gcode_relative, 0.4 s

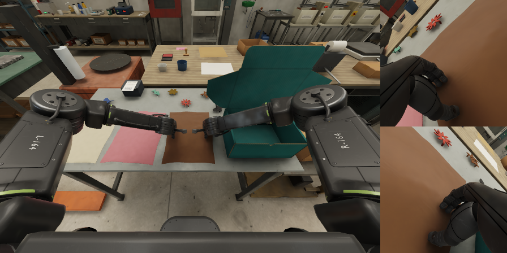R 553 -83 13, 0 0 -100, 100 0 0, 43, tips 12 11 105, 18 67 105, 3 67 105, -10 67 102, -23 69 92. L 553 90 12, 0 0 -100, -100 0 0, 44, tips 12 -10 104, 18 -67 105, 3 -67 105, -10 -68 102, -23 -69 92. Base. Head 0 50. Camera 130 0 574, 64 0 -77, 0 -100 0

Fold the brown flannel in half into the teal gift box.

T1 G91 G1 X0.0 Y0.0 Z0.0 A0.0 B0.0 C0.0 S29.4
T1 M100 (thumb) -0.1 2.2 0.1
T1 M100 (index) 0.0 -5.0 0.0
T1 M100 (middle) 0.0 -5.1 -0.1
T1 M100 (ring) 0.0 -5.8 0.0
T1 M100 (little) 0.0 -5.8 0.0
T2 G91 G1 X0.0 Y0.0 Z0.0 A0.0 B0.0 C0.0 S30.5
T2 M100 (thumb) -0.4 -2.6 0.0
T2 M100 (index) 0.0 3.1 -0.1
T2 M100 (middle) 0.0 4.5 -0.2
T2 M100 (ring) 0.0 5.8 0.0
T2 M100 (little) 0.0 5.6 0.0
